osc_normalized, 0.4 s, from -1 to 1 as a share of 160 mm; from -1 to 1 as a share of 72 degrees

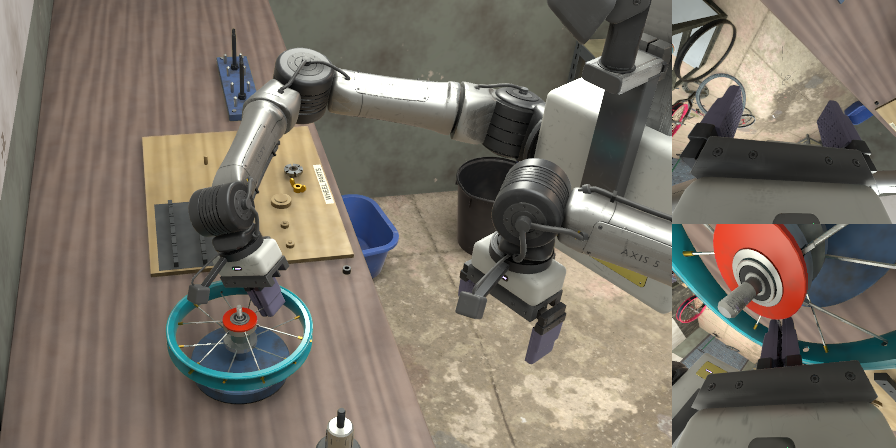R 562 -241 935, -22 38 -90, 30 -85 -44, 2. L 500 136 1140, 0 0 -100, 0 -100 0, 94. Base. Camera 1157 561 1830, -54 -60 -60, -77 64 5

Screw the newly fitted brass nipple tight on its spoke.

[0.002, -0.005, 0.003, -0.073, -0.018, -0.024, 0.80, 0.000, 0.000, 0.000, 0.000, 0.000, 0.000, -1.00, 0.000, 0.000, 0.000]
